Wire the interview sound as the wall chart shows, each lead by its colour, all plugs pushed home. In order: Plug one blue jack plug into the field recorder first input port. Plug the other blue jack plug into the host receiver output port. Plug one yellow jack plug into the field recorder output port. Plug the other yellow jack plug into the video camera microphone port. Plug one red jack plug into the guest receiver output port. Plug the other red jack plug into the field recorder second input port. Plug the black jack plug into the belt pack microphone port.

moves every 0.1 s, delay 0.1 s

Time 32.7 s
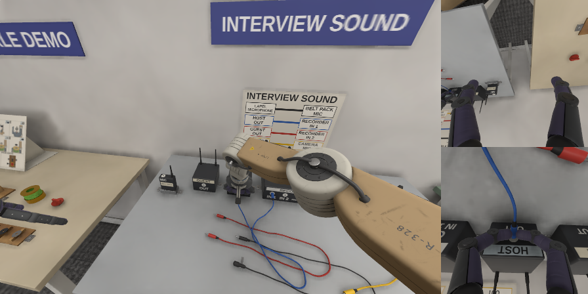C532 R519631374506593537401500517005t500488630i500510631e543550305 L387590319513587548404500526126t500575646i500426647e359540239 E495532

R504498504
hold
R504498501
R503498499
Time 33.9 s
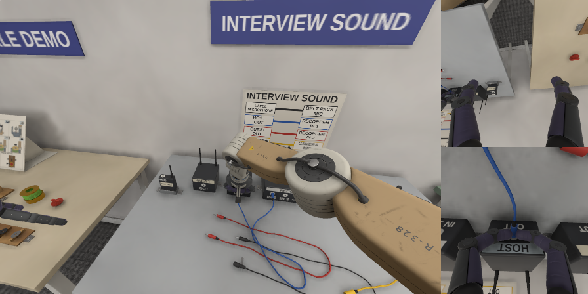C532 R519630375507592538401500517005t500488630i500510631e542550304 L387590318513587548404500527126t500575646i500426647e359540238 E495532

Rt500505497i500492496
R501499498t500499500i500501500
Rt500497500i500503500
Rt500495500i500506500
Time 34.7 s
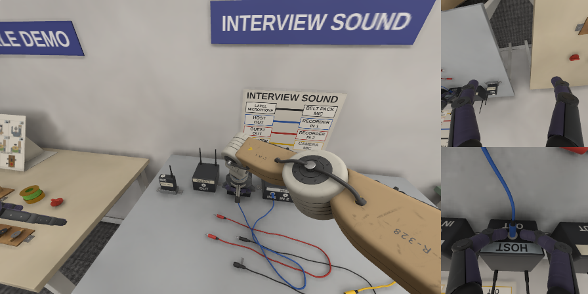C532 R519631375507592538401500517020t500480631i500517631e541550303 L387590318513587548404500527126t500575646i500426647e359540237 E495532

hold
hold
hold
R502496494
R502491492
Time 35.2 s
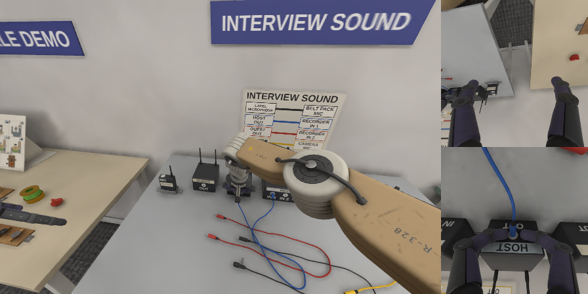C532 R519630375507592538401500517018t500482631i500517631e542550304 L387590318513587548404500526126t500575646i500426647e359540237 E495532

R501485489
R500481485500499500500
R500481479500493500500
R501484473500486500500
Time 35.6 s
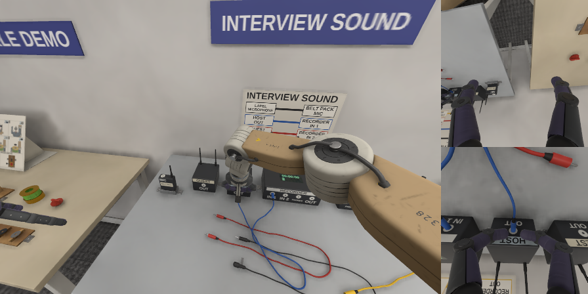C532 R518624370506592539401500515018t500482631i500517631e549544306 L387590318513587548404500527126t500575646i500426647e359540237 E495532

R502486469500480500500
R502486466500475500500
R502488465500473501500
R502491467501472501500
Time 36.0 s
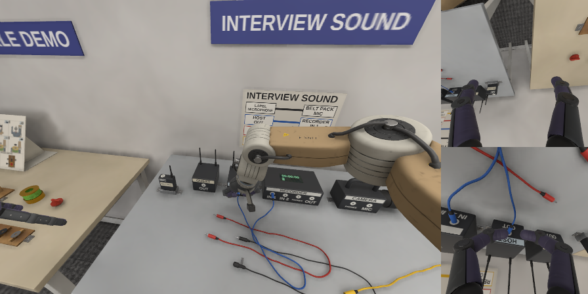C532 R518618357494591540401500484018t500482631i500517631e567537309 L387590318513587548404500527126t500575646i500426647e359540237 E495532

R502492469501472501500
R502494470500472500500
R502495471500473500500
R502495472500473501500
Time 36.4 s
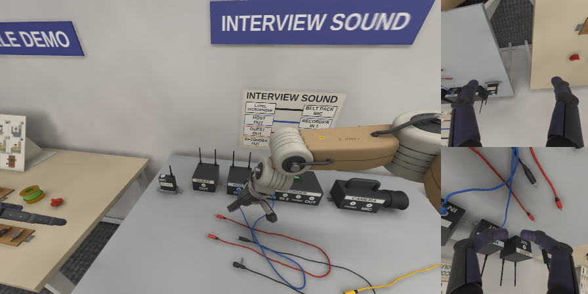C532 R518616344477590536416501445018t500482631i500517631e582535308 L387590318513587548404500527126t500575646i500426647e359540237 E495532

R502496473500473501500
R502497474500472501500
R502497474500472502500
R502497474500473502500e516501494
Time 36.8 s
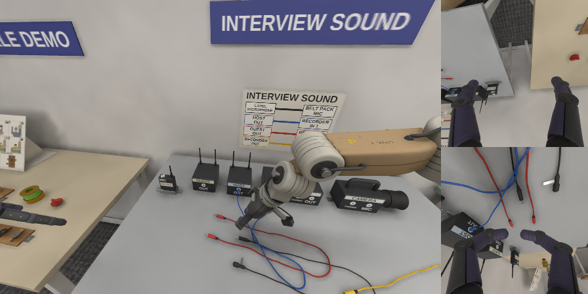C532 R518614333464590525445501417018t500482631i500517631e593535306 L387590318513587548404500527126t500575646i500426647e359540237 E495532

R502497474500473501500e512499495
R502497474500473501500e512498495
R501498474499473502500
R501497475499474502500
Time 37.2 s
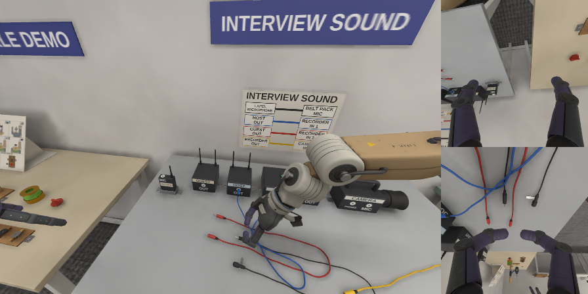C532 R518613322455589509482501402018t500482631i500517631e599534303 L387590318513587548404500526126t500575646i500426647e359540237 E495532

R501496478500477501500
R502497480500481501500
R501497484499486501500
R501497488499491501500
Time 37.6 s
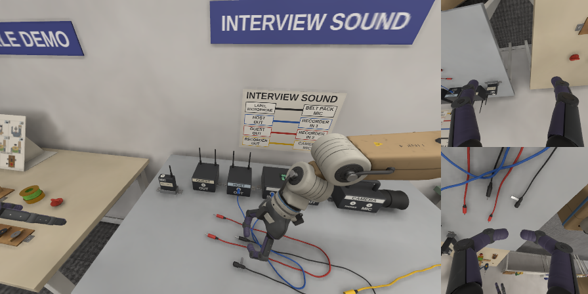C532 R518612312453588494514500401018t500482631i500517631e601534302 L387590318513587548404500527126t500575646i500426647e359540237 E495532

R501498493500495500500
R501498496500497500500
hold
hold
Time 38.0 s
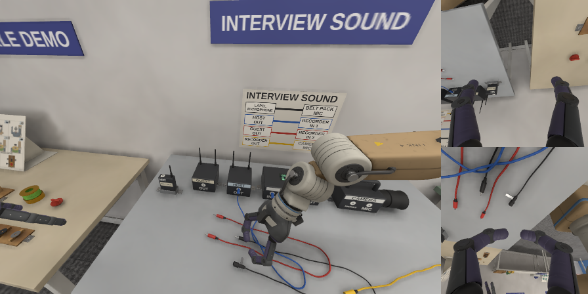C532 R518612310453588490521500402018t500482631i500517631e601534302 L387590318513587548404500526126t500575646i500426647e359540237 E495532

hold
B500498500
B497490500
B494480501
B491469501
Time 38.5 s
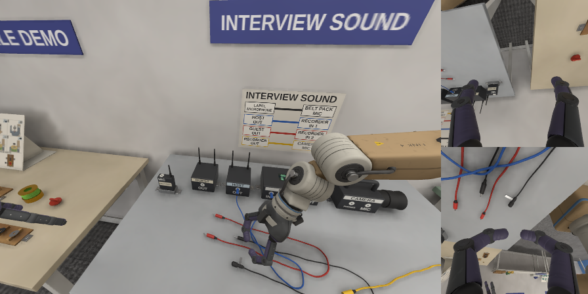C532 R518612310454588490521500402018t500482631i500517631e602534302 L388591318514587548404501527126t500575646i500426647e359540237 E495532

R504499498 B489460501
B486452501
B484445501
B483441501
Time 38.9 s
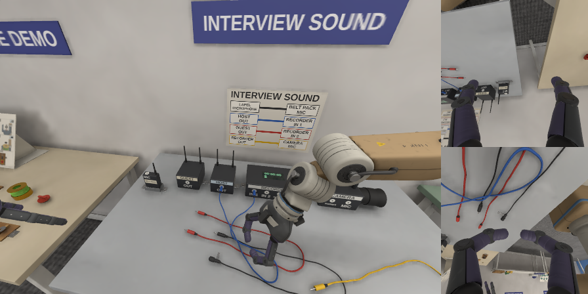C532 R518612310453588490521500402018t500482631i500517631e600534302 L388590318513587548404500527126t500575646i500426647e356540238 E495532

B482439501
B482437501
B483439501
B484444501
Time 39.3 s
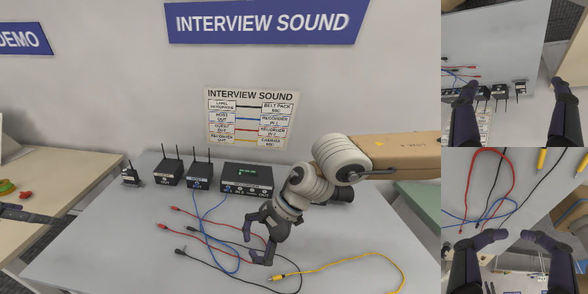C532 R518612310453588490521500402018t500482631i500517631e598534303 L387590318513587548404500526126t500575646i500426647e355540238 E495532

B485449501
B487457501
B490465501
B493475500
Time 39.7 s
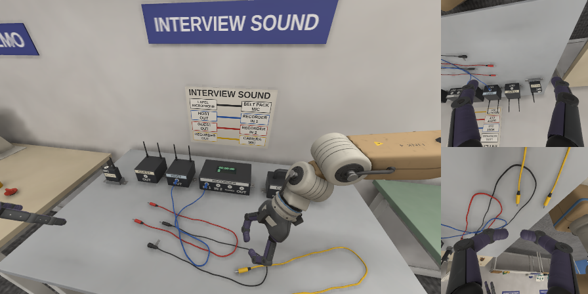C532 R517612310453588490521500402018t500482631i500517631e598534303 L387590318513587548404500526126t500575646i500426647e356540238 E495532

B496486500
hold
hold
hold
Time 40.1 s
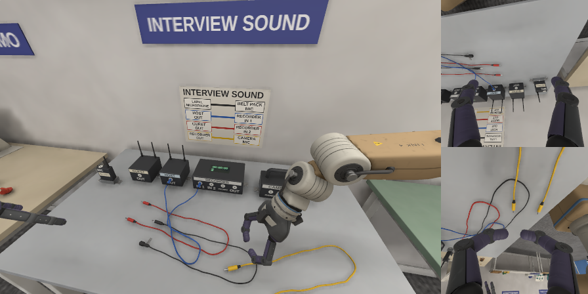C532 R517612310453588490521500402018t500482631i500517631e601534302 L387590318513587548404500526126t500575646i500426647e358540238 E495532

hold
hold
hold
hold
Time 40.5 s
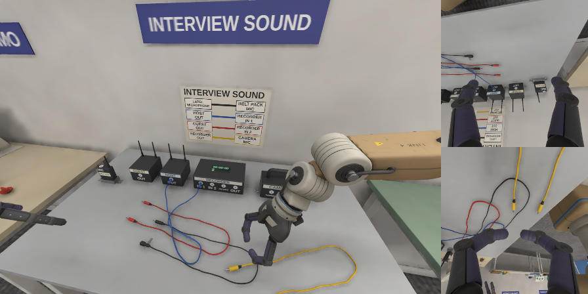C532 R518612310453588490521500402018t500482631i500517631e601534302 L387590318513587548404500526126t500575646i500426647e358540237 E495532

hold
R500509499
R499520499500501500500
R499527499500502500500
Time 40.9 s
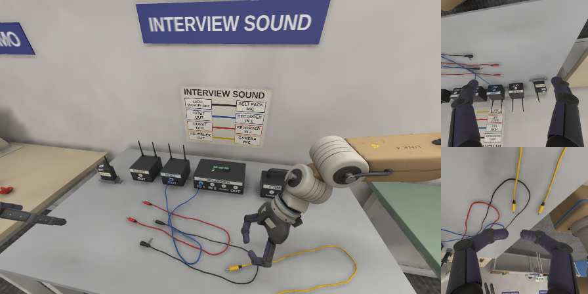C532 R517615310453588490521500402018t500482631i500517631e601535303 L387590318513587548404500526126t500575646i500426647e359540237 E495532

R499529500
R499524499
R500517499501501501500
R501510499
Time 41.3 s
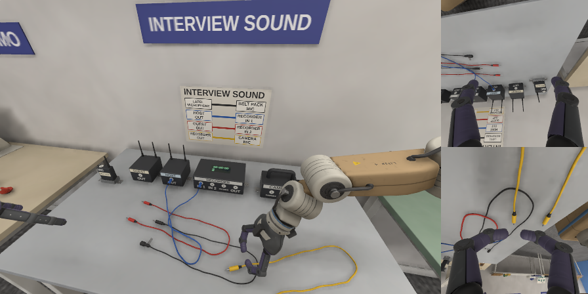C532 R516626310453588490519500402018t500482631i500517631e599543304 L387590318513587548404500526126t500575646i500426647e359540237 E495532

R501505499500501500500
R501501499
hold
hold
R498504499
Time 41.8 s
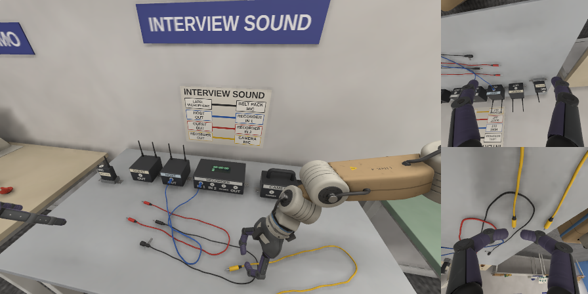C532 R516628310453588491518500402018t500482631i500517631e599545304 L387590318513587548404500526126t500575646i500426647e359540237 E495532

R494509498
R491512497
R490513497501500500500
R493514498
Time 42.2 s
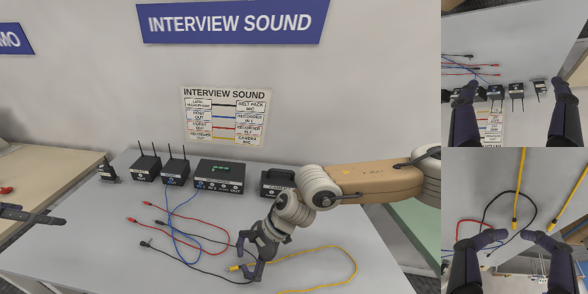C532 R514632309453588491518500402018t500482631i500517631e596548305 L387590318513587548404500526126t500575646i500426647e359540237 E495532

R496513498t500506500i500495500
R499510498
R500507498t500506500i500495500
R500506499t500504499i500495499
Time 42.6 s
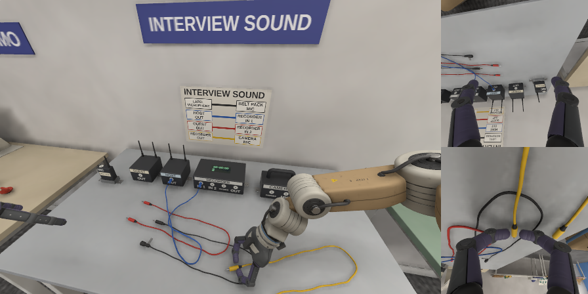C532 R511638309453588491518500402011t500486631i500514631e593552306 L387590318513587548404500526126t500575646i500426647e359540237 E495532

R501505500t500503500i500495500
R501503499t500501498i500495497
Rt500507495i500485491
Rt500513491i500477484
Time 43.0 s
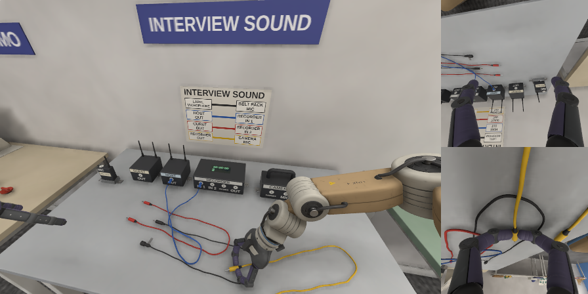C532 R511640309453588492518501402006t500489630i500512630e593553306 L387590318513587548404500526126t500575646i500426647e359540238 E495532

Rt500515490i500476483
Ri500475483
R502502499
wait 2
R502499499
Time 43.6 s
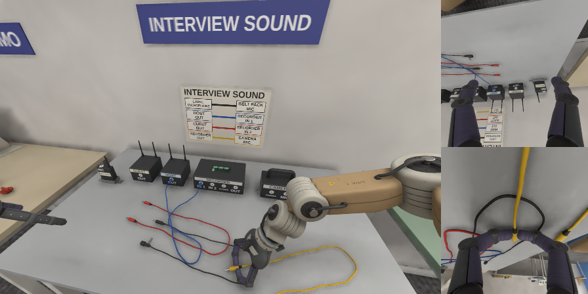C532 R511640309453588492518500402005t500489629i500511630e593553306 L387590318513587548404500526126t500575646i500426647e359540238 E495532

R502495499e499494501
R501490499
R501486500t500514490i500477483
R502487504500505500500t500510493i500482487
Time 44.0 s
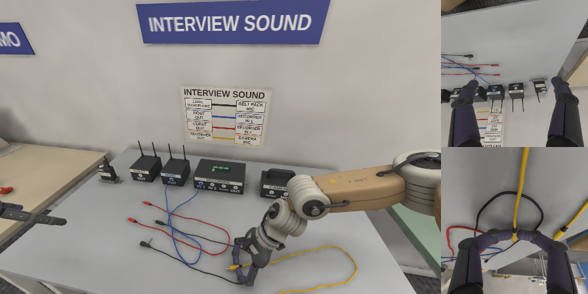C532 R511637309453588492518500402005t500489629i500511630e593551306 L387590318513587548404500526126t500575646i500426647e359540237 E495532

R501488509500510500500t500507496i500487492
R501489513500515500500t500506496i500488492
R502489516500519500500
R501489518500523501500
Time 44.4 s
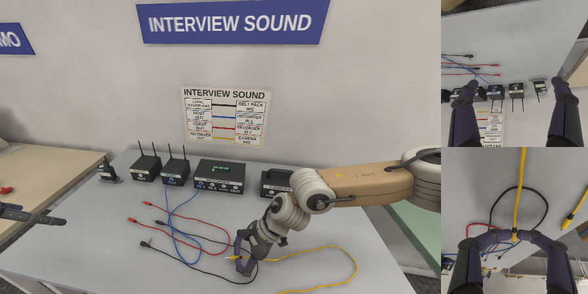C532 R511633314453588500501500400005t500489629i500510630e594549306 L387590318513587548404500526126t500575646i500426647e359540237 E495532

R501489519500525500500
R501490520500527500500
R501492520500526500500t500508495i500486491
R501493520500526500500e487495504
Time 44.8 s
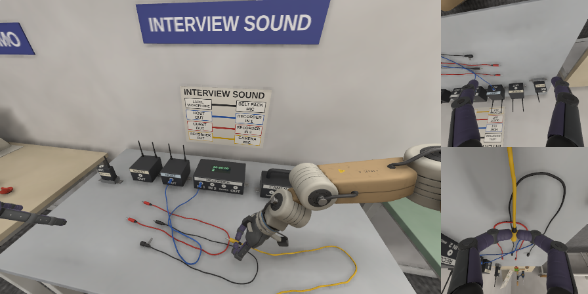C532 R512629323456588517464500407005t500489629i500510630e594548306 L387590318513587548404500526126t500575646i500426647e359540237 E495532

R500494521501526500500t500510494i500483489e483492506
R500495521501527500500t500511493i500482488e479494506
R501496520500527499500t500512492i500480486e477499506
R501495520500526500500t500514490i500478483e475499504
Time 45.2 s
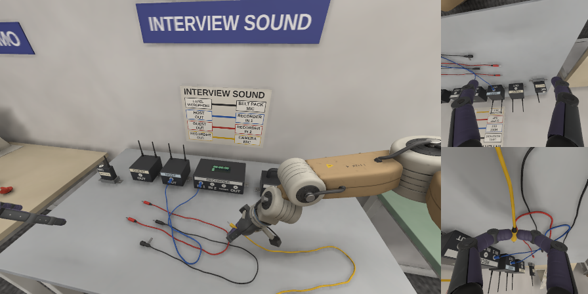C532 R512627333466588533431500428005t500489629i500510630e588545308 L387590318513587548404500526126t500575646i500426647e359540237 E495532

R501497520500526500500t500515489i500476481
R500498521500527500500
R500498522500527500500t500514491i500477484
R501499522500527499500t500515489i500475481
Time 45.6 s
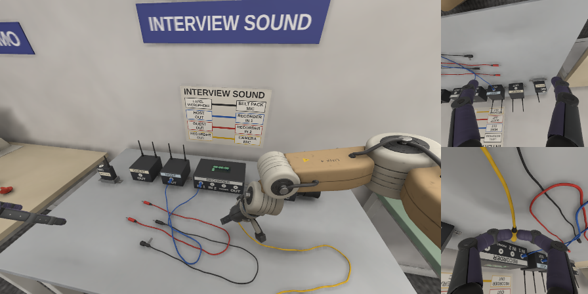C532 R512626343481588543408499461005t500489629i500510630e577545310 L387590318513587548404500526126t500575646i500426647e359540237 E495532

R501501523500526499500
R501502524500526500500
R501503525501525500500
R502504524501521500500
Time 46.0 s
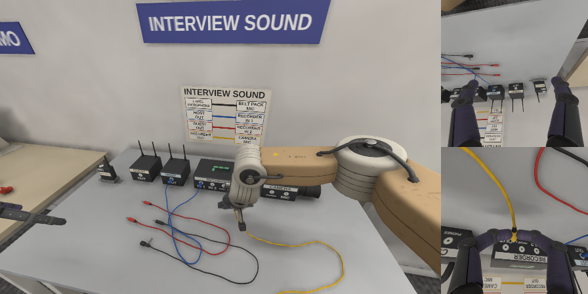C532 R513627354499589546400500499005t500489630i500510630e564546310 L387590318513587548404500526126t500575646i500426647e359540237 E495532

R503504521501515500500
R504504518501508500500
R503505515
R503504511t500514490i500477482
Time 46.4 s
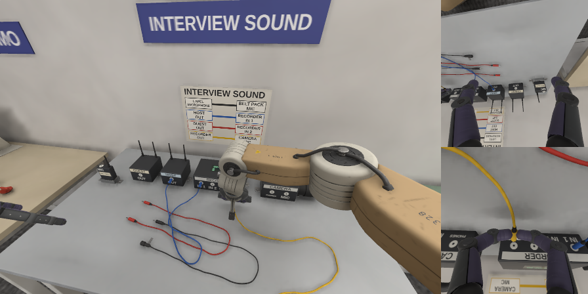C532 R514629363508589546402500518005t500489630i500510630e553549307 L387590318513587548404500526126t500575646i500426647e359540237 E495532

R502501506t500515490
R502500501500500500500t500512492i500481486
R501499499t500508495i500486490
Rt500506496i500488492
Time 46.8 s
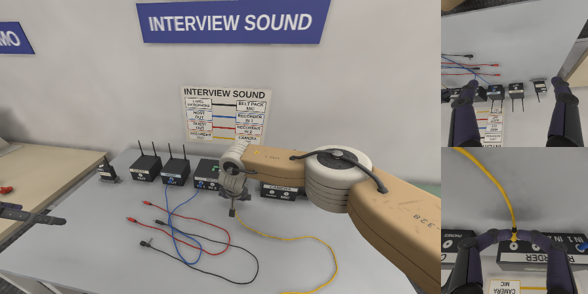C532 R514631366509589545402500518005t500489630i500510630e551550307 L387590318513587548404500526126t500575646i500426647e359540237 E495532

hold
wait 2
Re501509499
Re503516499
Re504519498
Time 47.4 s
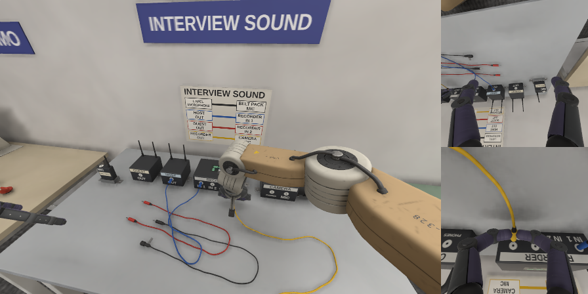C532 R514630366508588546402500518005t500488630i500510630e551551307 L387590318513587548404500526126t500575646i500426647e359540237 E495532

Re503519497
Re502517497
Rt500508495i500486490e502517497
Rt500509494i500485489e502519496
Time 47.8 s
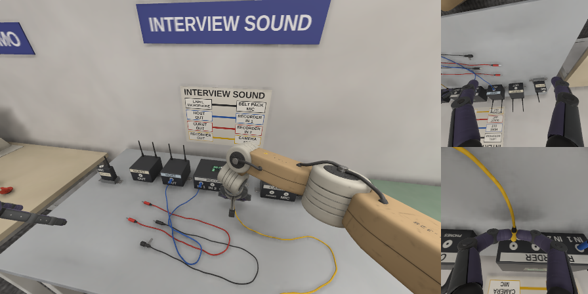C532 R514631366508589545402500518005t500488630i500510630e553559306 L387590318513587548404500527126t500575646i500426647e359540237 E495532

Rt500510494i500483489e502519495
Rt500512493i500481487e502520494
R501499500t500511494i500482488e501517494
R502499503500500501500t500513493i500480487
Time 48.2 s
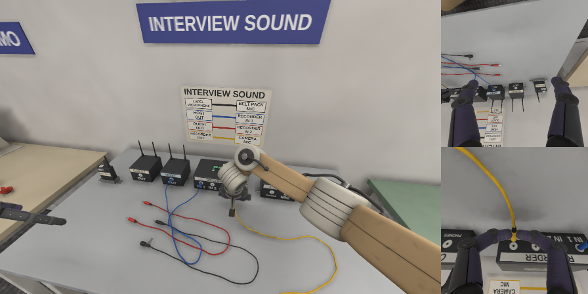C532 R514631366508589545402500518005t500488630i500510630e555568304 L387590318513587548404500526126t500575646i500426647e359540237 E495532

R502498507499500501500t500511494i500483489
R502498509t500508496i500487492
R502497508499500500500
R502497506
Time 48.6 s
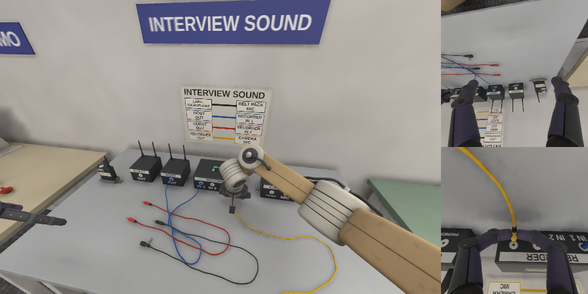C532 R514631369508590544402500518005t500489630i500510631e554568304 L387590318513587548404500526126t500575646i500426647e359540237 E495532

R502498504
R502498502
R502498502
R502498502
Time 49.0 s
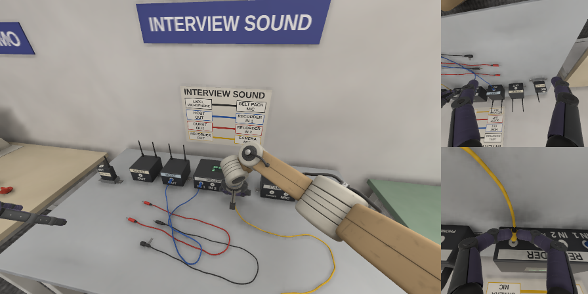C532 R515631372508590543402500518005t500489630i500510631e552566304 L387590318513587548404500526126t500575646i500426647e359540237 E495532

R502498502
R502499503t500509495i500485490
R503498505t500511493i500482487
R504498505t500512492i500480486
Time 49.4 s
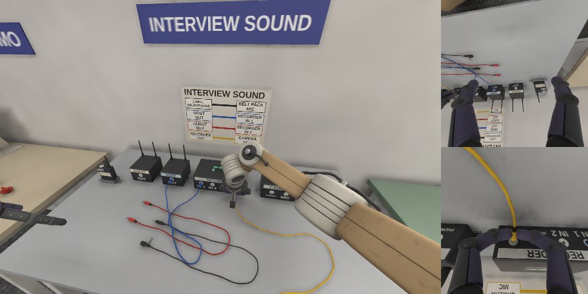C532 R515631373508590543402500518005t500489630i500510631e551565305 L387590318513587548404500526126t500575646i500426647e359540238 E495532

R503498505t500514490i500478483
R504497506t500516489i500476481
R504497506t500517488i500475480
R504497507
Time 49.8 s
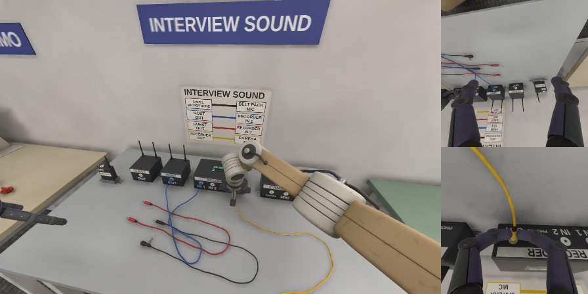C532 R515631375508590543402500518005t500488630i500510630e550563305 L387590319513587548404500526126t500575646i500426647e359540238 E495532

R503498507
R503497506
R504497507501500501500
R504497507
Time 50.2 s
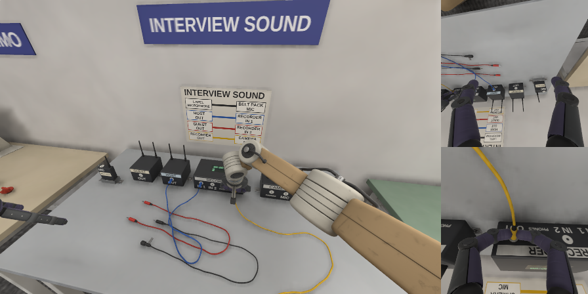C532 R516631377508590543402500518005t500488631i500510630e549562305 L387590319513587548404500526126t500575646i500426647e359540239 E495532

R503497505
R502497502
R502498500
hold
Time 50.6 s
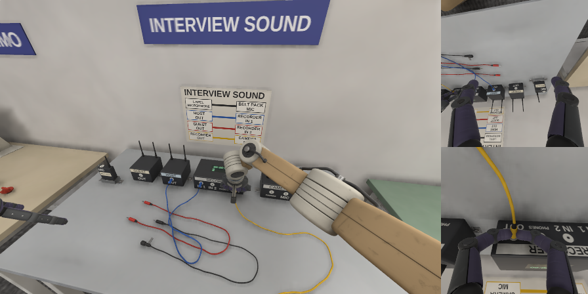C532 R516631378507590543402500517005t500488631i500510630e549562305 L387590319513587548404500526126t500575646i500426647e359540239 E495532

hold
R502498498
R502498497
hold
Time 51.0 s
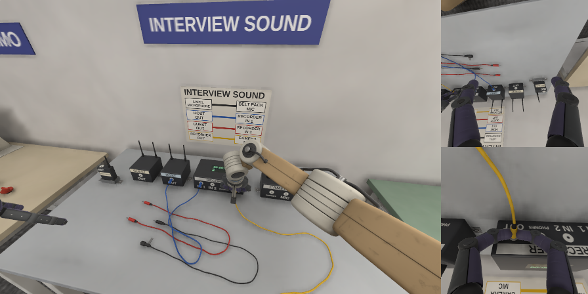C532 R516631377507590543402499518005t500488631i500510630e550562305 L387590318513587548404500527126t500575646i500426647e359540238 E495532

R501499497t500514491i500480487
Rt500505497i500492496
R501499498t500499500i500501500
Rt500497500i500503500
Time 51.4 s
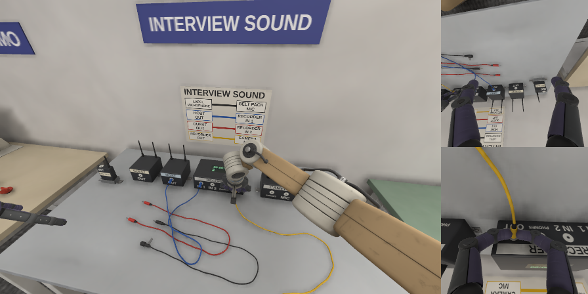C532 R516630377507590543402499518005t500488631i500510630e550562304 L387590318513587548404500526126t500575646i500426647e359540237 E495532

Rt500494500i500506500
Rt500493500i500507501
R502498498t500496499i500505500
R502498498t500499499
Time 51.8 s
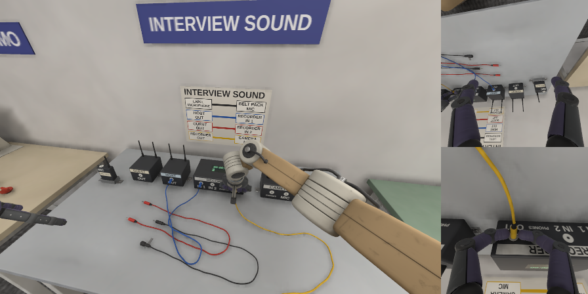C532 R516631377507590543402499518015t500483631i500514630e550562304 L387590318513587548404500526126t500575646i500426647e359540237 E495532

Ri500501500
Rt500501500 E498502
E482519
E454548
E426577
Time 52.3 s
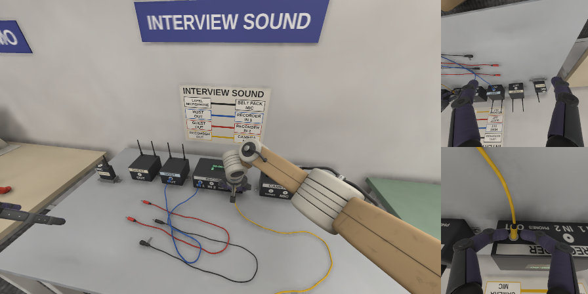C533 R513630377507590543401499516018t500482630i500517630e549562305 L386590316513587548403500525126t500575646i500426647e359540235 E494533

E413590
E422580
E449552
hold
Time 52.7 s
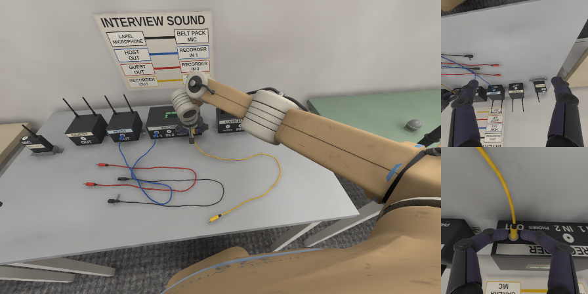C552 R466624377492590543401499484018t500482630i500517631e522556320 L364584279497587550400500493126t500575646i500426647e364534194 E476552

hold
hold
hold
hold
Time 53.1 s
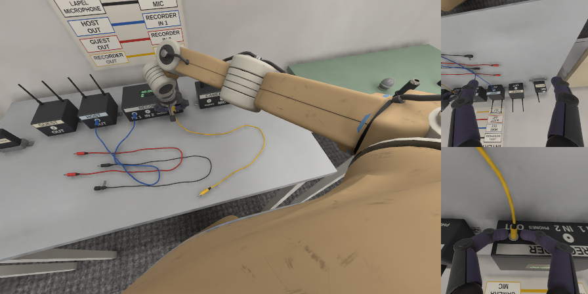C557 R454623375489590542403499475018t500482630i500517631e515554323 L361582269492587549401500484126t500575646i500426647e368532183 E471557

hold
R503495497
R504491494
R505485490
R506482486500499500500
R507484481500494500500
